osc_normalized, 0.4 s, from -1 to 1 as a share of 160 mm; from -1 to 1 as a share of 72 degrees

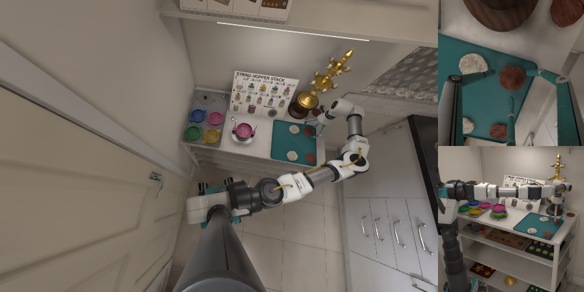R 396 -752 39, 0 0 -100, -56 -83 0, 81, tips 0 -47 200, 41 23 200, -41 24 200. Base. Camera 48 -23 1017, 33 -5 -94, -17 -99 -1

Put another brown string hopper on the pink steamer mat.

[0.000, 0.002, -0.003, 0.000, 0.000, 0.000, 0.07, 0.000, 0.000, 0.000, 0.000, 0.000, 0.000, 0.000, 0.000, 0.000, 0.000, 0.000, 0.000]
